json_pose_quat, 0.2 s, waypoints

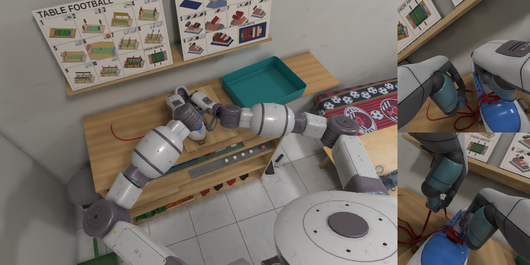R 898 33 877, 48 32 -82, 81 20 55, 0, tips 29 55 100, 26 60 154, 8 55 93. L 868 104 901, 26 1 -97, -95 -15 -26, 0, tips 23 -50 133, 28 -64 136, 9 -56 79. Base. Camera 176 271 1826, 51 -20 -84, -37 -93 0
{"right": {"position": [0.898, 0.033, 0.877], "rotation": [0.103, 0.564, 0.768, 0.284], "gripper": 0.000, "thumb": [0.029, 0.055, 0.100], "index": [0.026, 0.060, 0.154], "middle": [0.008, 0.055, 0.093]}, "left": {"position": [0.868, 0.104, 0.901], "rotation": [0.090, -0.752, 0.647, -0.094], "gripper": 0.000, "thumb": [0.023, -0.050, 0.133], "index": [0.028, -0.064, 0.136], "middle": [0.009, -0.056, 0.079]}, "base": [0.000, 0.000, 0.000]}

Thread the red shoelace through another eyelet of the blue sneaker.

{"right": {"position": [0.899, 0.032, 0.875], "rotation": [0.104, 0.564, 0.768, 0.284]}, "left": {"position": [0.869, 0.104, 0.901], "thumb": [0.026, -0.060, 0.128], "index": [0.031, -0.053, 0.129]}}
